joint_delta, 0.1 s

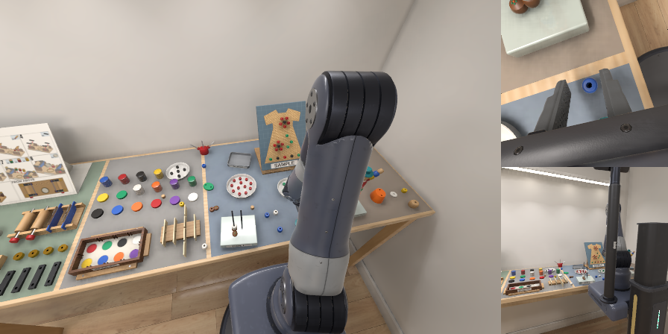R joints 15 33 125 -66 34 -41, 314 -186 41, -4 -53 -85, -100 6 1, 36. Torso joints 476. Base. Camera 18 137 700, 66 -14 -74, -21 -98 0

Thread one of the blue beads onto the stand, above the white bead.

R501506501490497511500 B500500500
